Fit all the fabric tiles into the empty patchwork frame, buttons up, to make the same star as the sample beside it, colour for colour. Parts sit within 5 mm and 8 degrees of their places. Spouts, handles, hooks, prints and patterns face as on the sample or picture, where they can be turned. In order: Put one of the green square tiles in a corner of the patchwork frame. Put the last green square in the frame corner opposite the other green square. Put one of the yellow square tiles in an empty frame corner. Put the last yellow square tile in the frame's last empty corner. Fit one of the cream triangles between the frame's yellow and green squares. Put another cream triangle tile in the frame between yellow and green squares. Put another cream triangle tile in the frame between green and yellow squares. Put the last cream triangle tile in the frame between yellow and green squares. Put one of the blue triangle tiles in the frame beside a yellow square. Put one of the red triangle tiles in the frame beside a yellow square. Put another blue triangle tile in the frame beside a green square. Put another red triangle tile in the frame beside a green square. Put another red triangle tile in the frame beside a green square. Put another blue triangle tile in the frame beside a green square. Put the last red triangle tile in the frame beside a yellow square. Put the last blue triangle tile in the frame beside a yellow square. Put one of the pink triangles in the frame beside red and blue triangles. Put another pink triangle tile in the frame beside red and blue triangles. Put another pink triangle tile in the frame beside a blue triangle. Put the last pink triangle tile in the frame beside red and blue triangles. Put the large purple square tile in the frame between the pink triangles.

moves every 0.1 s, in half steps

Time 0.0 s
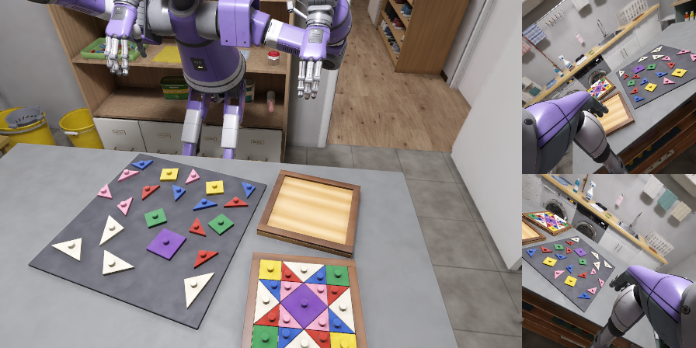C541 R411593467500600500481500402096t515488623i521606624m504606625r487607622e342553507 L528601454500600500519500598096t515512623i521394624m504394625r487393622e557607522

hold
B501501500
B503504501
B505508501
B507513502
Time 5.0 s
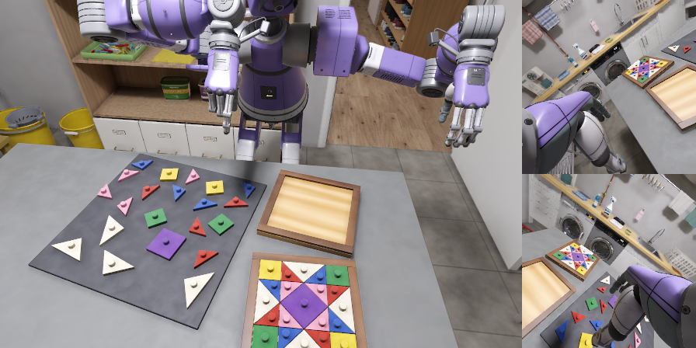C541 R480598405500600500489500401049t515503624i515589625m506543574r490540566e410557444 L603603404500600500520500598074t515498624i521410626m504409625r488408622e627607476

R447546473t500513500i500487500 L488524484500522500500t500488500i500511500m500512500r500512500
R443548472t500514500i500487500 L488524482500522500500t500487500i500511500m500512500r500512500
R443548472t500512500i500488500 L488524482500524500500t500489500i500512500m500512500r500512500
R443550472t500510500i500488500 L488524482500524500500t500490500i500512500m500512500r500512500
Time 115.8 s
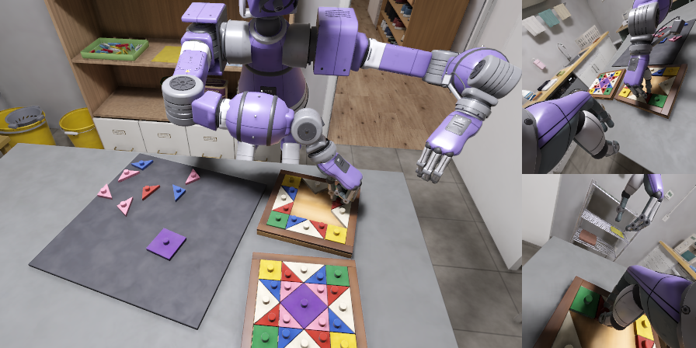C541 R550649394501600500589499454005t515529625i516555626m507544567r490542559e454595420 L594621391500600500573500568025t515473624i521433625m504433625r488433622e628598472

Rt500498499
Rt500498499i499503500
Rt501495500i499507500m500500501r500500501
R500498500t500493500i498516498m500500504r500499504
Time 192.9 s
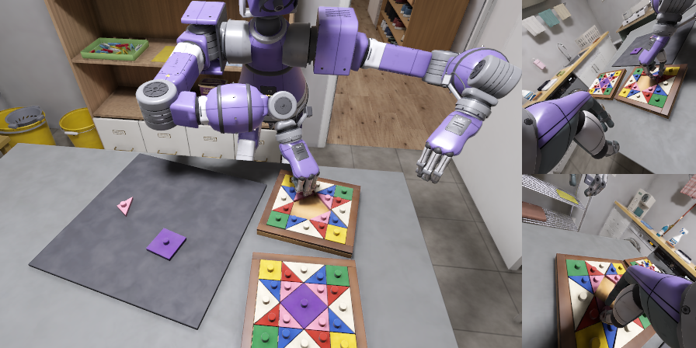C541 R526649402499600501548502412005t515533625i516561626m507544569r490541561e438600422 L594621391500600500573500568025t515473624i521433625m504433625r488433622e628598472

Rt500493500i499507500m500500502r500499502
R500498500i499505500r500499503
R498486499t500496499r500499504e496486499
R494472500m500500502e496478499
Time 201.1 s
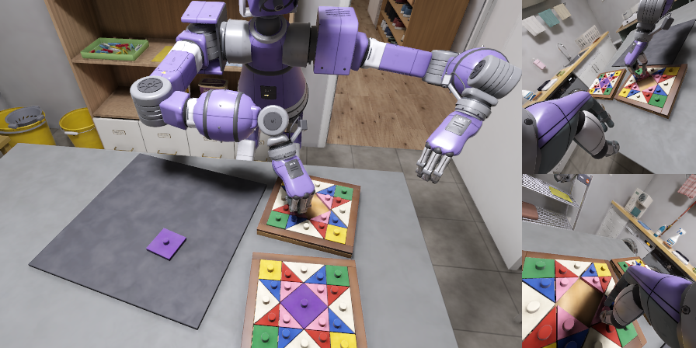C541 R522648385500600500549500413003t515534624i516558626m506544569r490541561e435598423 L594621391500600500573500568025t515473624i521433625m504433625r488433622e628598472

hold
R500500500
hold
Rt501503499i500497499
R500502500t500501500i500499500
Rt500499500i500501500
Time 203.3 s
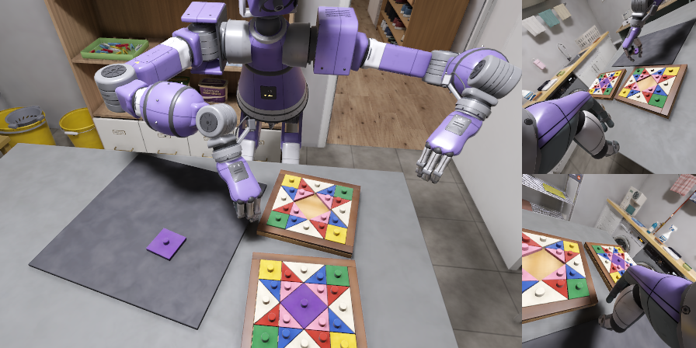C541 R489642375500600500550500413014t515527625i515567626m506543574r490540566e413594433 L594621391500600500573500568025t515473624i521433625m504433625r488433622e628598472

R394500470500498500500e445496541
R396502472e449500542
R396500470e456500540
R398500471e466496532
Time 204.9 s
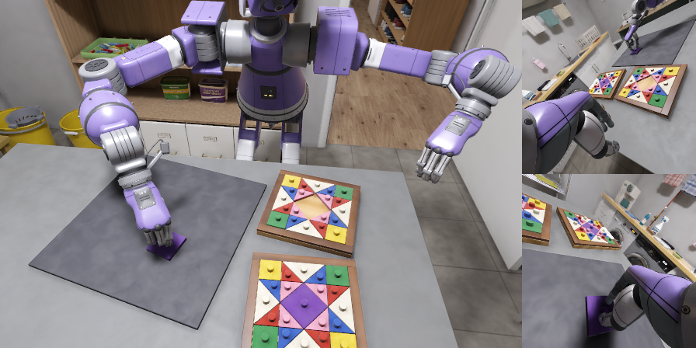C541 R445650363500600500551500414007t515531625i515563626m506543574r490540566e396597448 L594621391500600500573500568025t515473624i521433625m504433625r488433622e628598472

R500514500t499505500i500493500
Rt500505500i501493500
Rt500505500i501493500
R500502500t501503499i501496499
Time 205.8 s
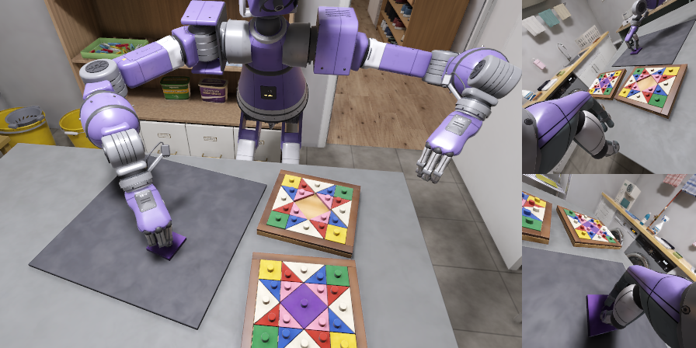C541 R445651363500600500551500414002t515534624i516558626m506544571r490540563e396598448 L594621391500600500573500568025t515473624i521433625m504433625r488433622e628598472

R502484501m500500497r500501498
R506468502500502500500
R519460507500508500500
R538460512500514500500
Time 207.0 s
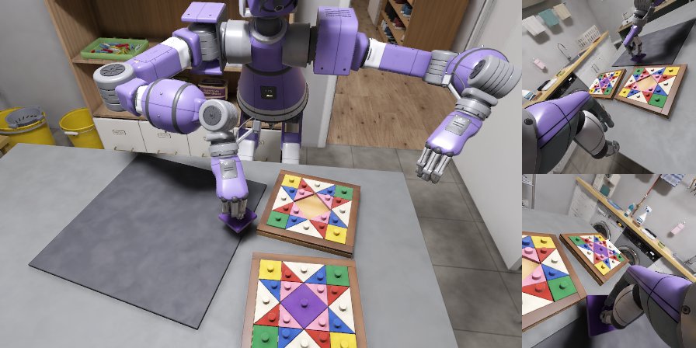C541 R489642377500600500521500402002t515534624i516558626m506544568r490541561e412594433 L594621391500600500573500568025t515473624i521433625m504433625r488433622e628598472

R605500532501518498500e586496450
R603500532501520498500e593498454
R605500534500520500500
R601498531500518500500
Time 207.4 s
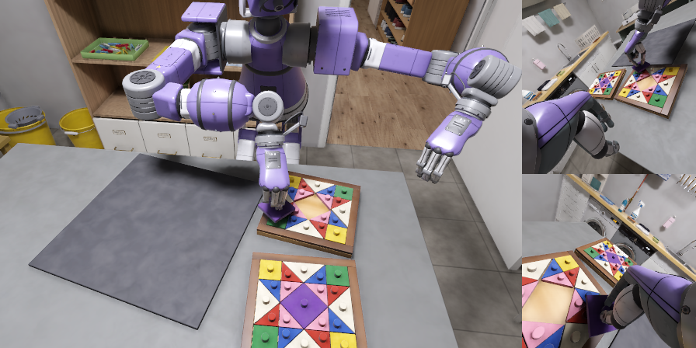C541 R512642384500600500507500400002t515534624i516558626m506544568r490541561e432594424 L594621391500600500573500568025t515473624i521433625m504433625r488433622e628598472

R596500530500518500500
R584502527500518500500e595500484
R569504522500518500500e583500491
R550508515500516500500e561506498
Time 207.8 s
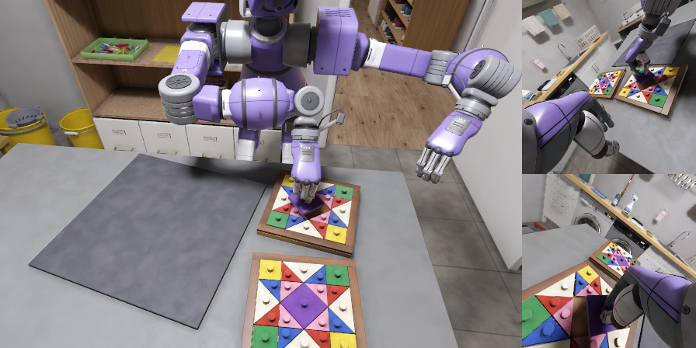C541 R529643390500600500493500400002t515534624i516558626m506544568r490541561e453594420 L594621391500600500573500568025t515473624i521433625m504433625r488433622e628598472

R532512511500510500500e541508501
R515514504500506500500e520506501
R506510502
hold
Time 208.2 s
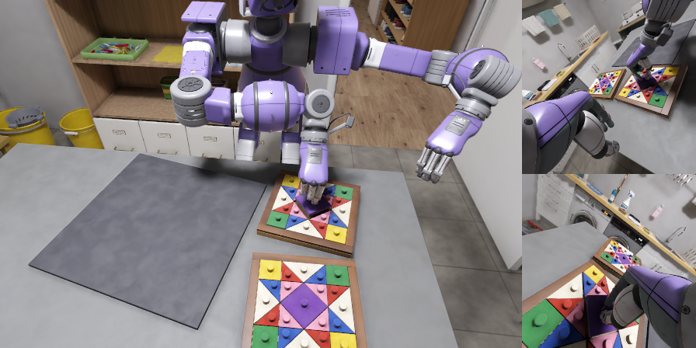C541 R532645391500600500489500401002t515534624i516558626m506544568r490541561e459596420 L594621391500600500573500568025t515473624i521433625m504433625r488433622e628598472

Rt501505499i500495499r500500499
hold
hold
R500504500501502498500
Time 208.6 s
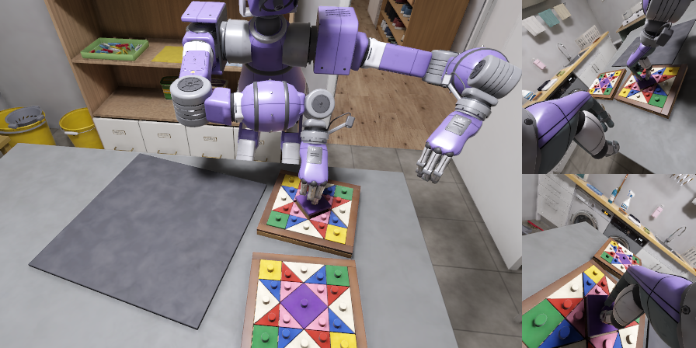C541 R532645391500600500489500401002t515534624i516558626m506544568r490541560e459596420 L594621391500600500573500568025t515473624i521433625m504433625r488433622e628598472

R500508500499502498500
R499510498498502499500
R501510498
R500510500
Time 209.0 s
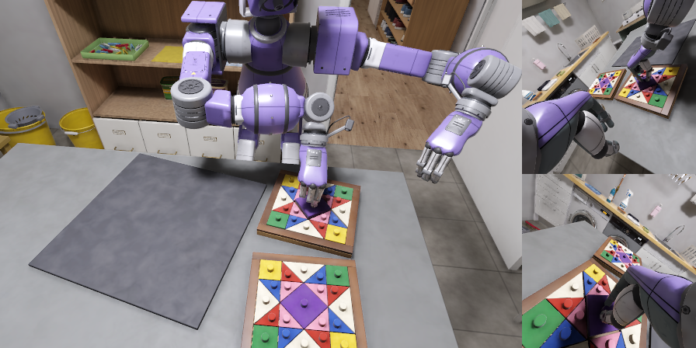C541 R532647391500600499487499401002t515534624i516558626m506544568r490541560e459597420 L594621391500600500573500568025t515473624i521433625m504433625r488433622e628598472

R499508502
R500506500
R500504500
R500502500
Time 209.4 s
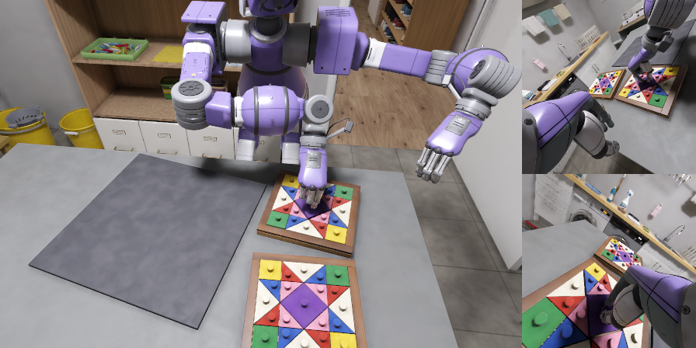C541 R532648391500600499487499401002t515534624i516558626m506544568r490541560e459598420 L594621391500600500573500568025t515473624i521433625m504433625r488433622e628598472

hold
hold
R500504500500496500500t500503499i500497499
R498506499500494500500t501500500i500499500
Rt500499500i500501500
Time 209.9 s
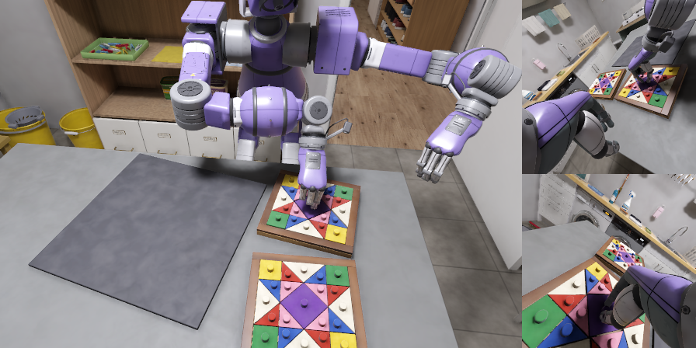C541 R532649391501600499490499401003t515533624i516558626m506544568r490541560e458598420 L594621391500600500573500568025t515473624i521433625m504433625r488433622e628598472

Rt500498500i500502500
Rt500498500i500503500
Rt500497500i500504500
Rt500494500i499510500m500500502r500499502
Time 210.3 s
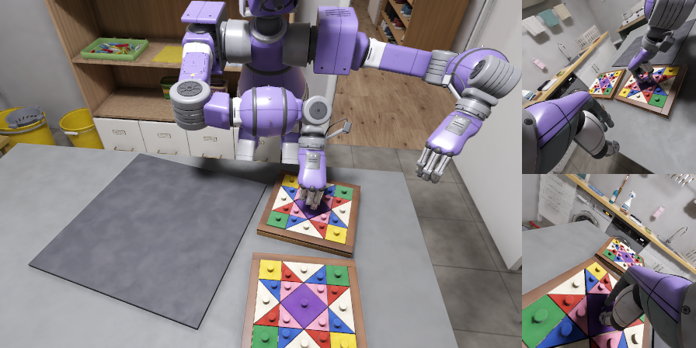C541 R532649391500600499490499400007t516530625i516561626m506544568r490541560e458598420 L594621391500600500573500568025t515473624i521433625m504433625r488433622e628598472

R500498500i499511499m500499503r500499504
R500480500t499495500i498509499m500500505r500499505
R496458499t499499500i499503500m500500502
R484448500t500501500i500498501m500500502r500500502
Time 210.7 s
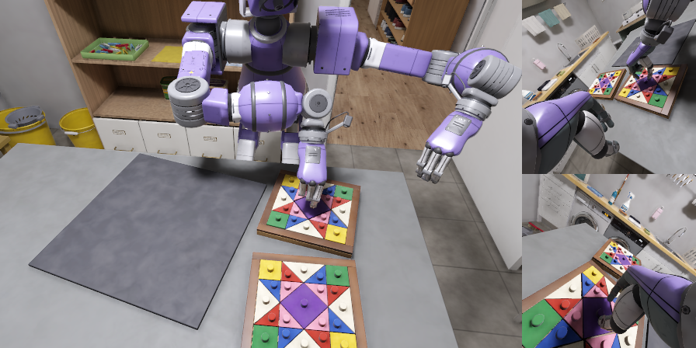C541 R531643390501600499490499401017t515525625i514571625m506543572r490540565e458596420 L594621391500600500573500568025t515473624i521433625m504433625r488433622e628598472

R469448500m500500502r500500501e469468498
R450446501t500501500r500500501e452466500
R434444501e437468504
R423446500502500501500e427472509
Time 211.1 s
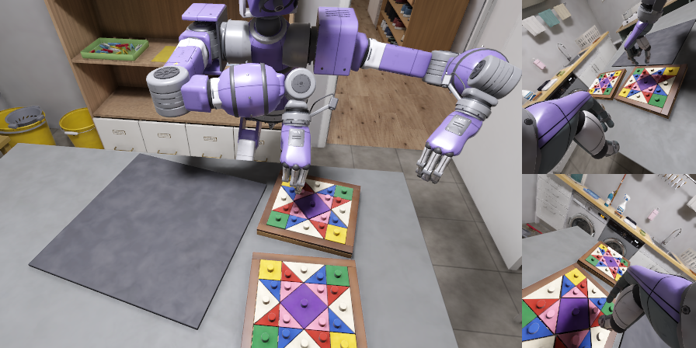C541 R521633391501600499490499401014t515527625i515568626m506543574r490540566e447589420 L594621391500600500573500568025t515473624i521433625m504433625r488433622e628598472

R415450500
R415472500
R413490500
R415500502
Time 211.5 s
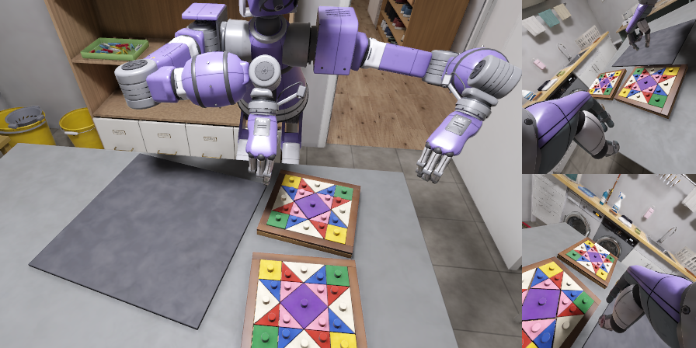C541 R500626391501600500490500400014t515527625i515568626m506543574r490540566e430587424 L594621391500600500573500568025t515473624i521433625m504433625r488433622e628598472

R413500502e422500535
R421500500e432496536
R430500500e441498536
R442500501501502502500
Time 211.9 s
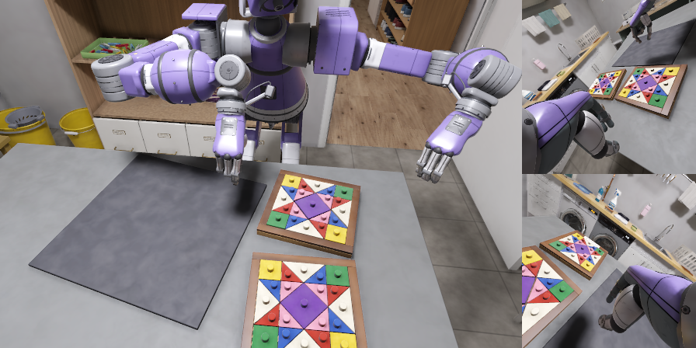C541 R483626391500600500490500401014t515527625i515568626m506543574r490540566e414587432 L594621391500600500573500568025t515473624i521433625m504433625r488433622e628598472

R456500501
R473500499
R488500499500500500500
R496500501
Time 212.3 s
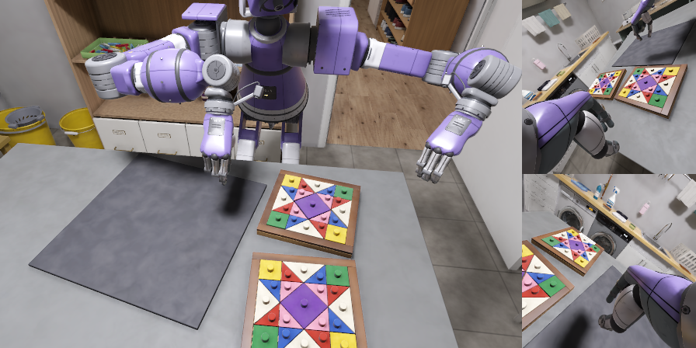C541 R478626391500600500489500401014t515527625i515568626m506543574r490540566e408588436 L594621391500600500573500568025t515473624i521433625m504433625r488433622e628598472

hold
hold
hold
hold
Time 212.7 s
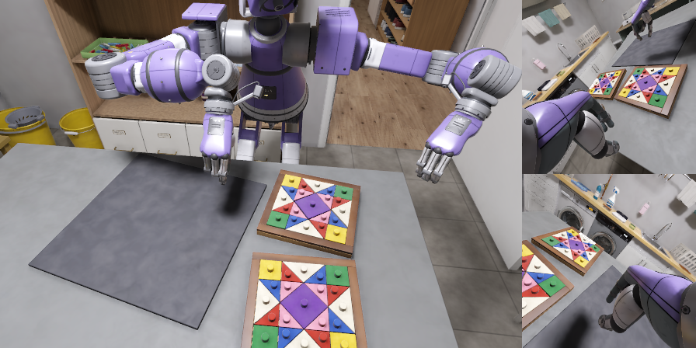C541 R478626391500600500489500401014t515527625i515568626m506543574r490540566e408588436 L594621391500600500573500568025t515473624i521433625m504433625r488433622e628598472

hold
hold
hold
hold
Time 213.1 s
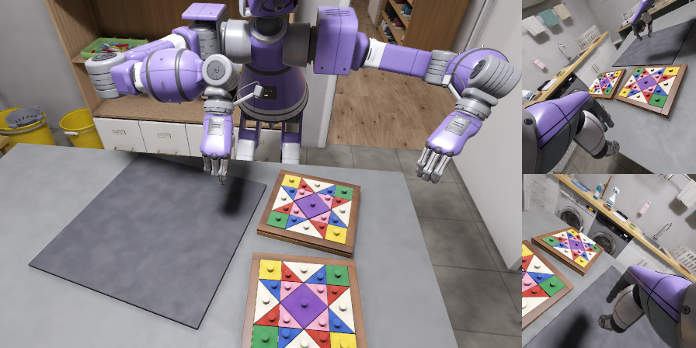C541 R478626391500600500489500401014t515527625i515568626m506543574r490540566e408588436 L594621391500600500573500568025t515473624i521433625m504433625r488433622e628598472

done
